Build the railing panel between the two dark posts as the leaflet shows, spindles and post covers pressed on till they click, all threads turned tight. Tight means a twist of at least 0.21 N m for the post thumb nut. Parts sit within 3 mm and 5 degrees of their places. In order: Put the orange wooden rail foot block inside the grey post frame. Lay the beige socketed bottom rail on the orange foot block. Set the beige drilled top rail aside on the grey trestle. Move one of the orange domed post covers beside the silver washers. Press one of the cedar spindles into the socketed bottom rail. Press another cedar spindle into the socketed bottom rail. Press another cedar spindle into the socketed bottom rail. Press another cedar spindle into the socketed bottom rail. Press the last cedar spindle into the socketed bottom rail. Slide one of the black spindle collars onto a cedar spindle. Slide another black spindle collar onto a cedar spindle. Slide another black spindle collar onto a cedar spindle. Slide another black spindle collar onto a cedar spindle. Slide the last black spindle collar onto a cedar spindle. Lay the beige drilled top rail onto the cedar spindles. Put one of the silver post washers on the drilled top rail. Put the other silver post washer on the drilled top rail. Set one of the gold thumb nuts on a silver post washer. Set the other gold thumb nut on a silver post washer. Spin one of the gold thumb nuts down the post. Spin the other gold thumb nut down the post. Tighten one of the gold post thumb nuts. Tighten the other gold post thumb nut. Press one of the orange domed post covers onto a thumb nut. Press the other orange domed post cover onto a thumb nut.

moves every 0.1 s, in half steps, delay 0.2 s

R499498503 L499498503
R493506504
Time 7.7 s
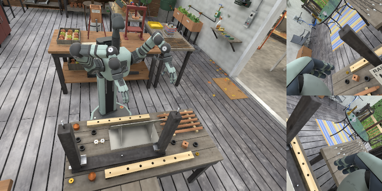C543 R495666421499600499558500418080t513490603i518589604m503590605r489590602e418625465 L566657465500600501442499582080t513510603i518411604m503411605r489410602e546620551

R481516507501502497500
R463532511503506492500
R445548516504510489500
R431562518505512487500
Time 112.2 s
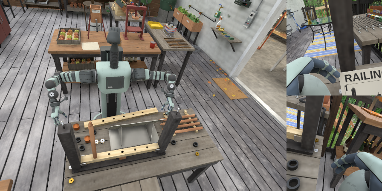C543 R388748423548587492483500401065t513500604i520578605m505578605r492534555e353721515 L577722448451579464444503583036t513485604i520436605m505436605r492466555e588709547

L575566572505510469500e460520555
L566576568504512467500
L560584564503512465500
L557590561505512464500
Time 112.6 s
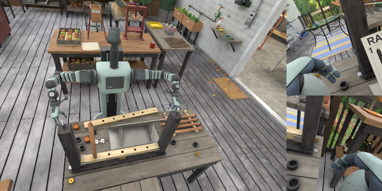C543 R388748424548587492484500401065t513500604i520578605m505578605r492534555e353721515 L594735463465589470452511587036t513485604i520436605m505436605r492466555e580714558

L553594559504512462500
L547596555504512462500
L541598551505510464500
L533594540504508471500e469530510
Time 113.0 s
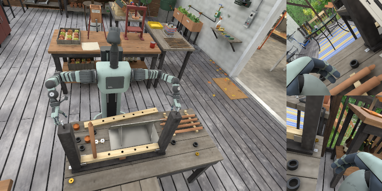C543 R388748424548587492483500401065t513500604i520578605m505578605r492534555e353721515 L607754476486595474464520591036t513485604i520436605m505436605r492466555e572720566

L522584527503506479500
L512562512501504488500e492510502
L504538505e502492504
L501518502e505490502
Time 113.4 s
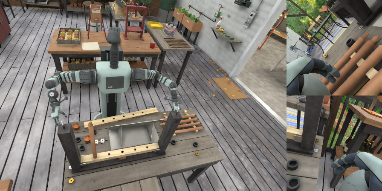C543 R388748424548587492483499401065t513500604i520578605m505578605r492534555e353721515 L615773484504597476474524594036t513485604i520436605m505436605r492466555e565725569

hold
hold
hold
L499498498
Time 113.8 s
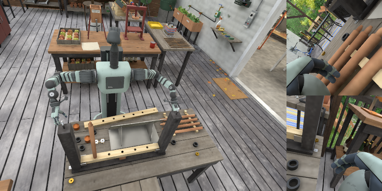C543 R388748424548587492483499401065t513500604i520578605m505578605r492534555e353721515 L616779485506597476475525594036t513485604i520436605m505436605r492466555e565724570

hold
L498498496
L498500496
L498500496
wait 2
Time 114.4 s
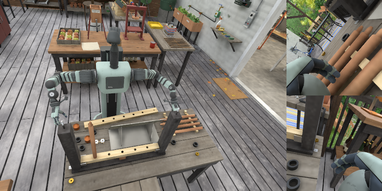C543 R388748424548587492483499401065t513500604i520578605m505578605r492534555e353721515 L616779485506597476475525594036t513485604i520436605m505436605r492466555e565724570

L500506500
L502514499
L501526497501502497500
L501532497
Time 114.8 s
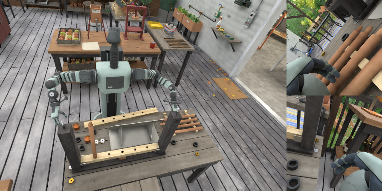C543 R388748424548587492483499401065t513500604i520578605m505578605r492534555e353721515 L616780484506597476475525594036t513485604i520436605m505436605r492466555e565724570

L502530499
L502520499
L499510498
hold
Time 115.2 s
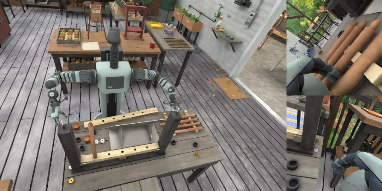C543 R388748424548587492483499401065t513500604i520578605m505578605r492534555e353721515 L616786484506597476477525594036t513485604i520436605m505436605r492466555e566726568

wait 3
L501500502
hold
L501500502
hold
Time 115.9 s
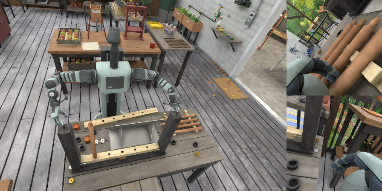C543 R388748424548587492483499401065t513500604i520578605m505578605r492534555e353721515 L616786484507597476476525594036t513485604i520436605m505436605r492466555e566726568

hold
Lt499498500i500501500m500502500
Lt499495500i500505500m500505500
Lt500491500i500508500m500508500
Lt500490500i500510500m500510500
Lt500496500i500504500m500505500
Lt500500499i499500500m500501500
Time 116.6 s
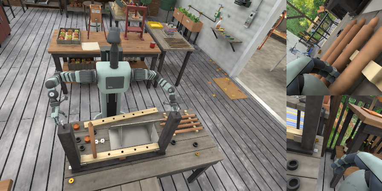C543 R388748424548587492483499401065t513500604i520578605m505578605r492534555e353721515 L616786484507597476476525594028t512481605i520440605m505441605r492466555e566726568

Lt501489497i499504499m500505498r500500499
Lt502478492i499510497m500510495r500500497
Lt503473490i499514496m500514494
hold
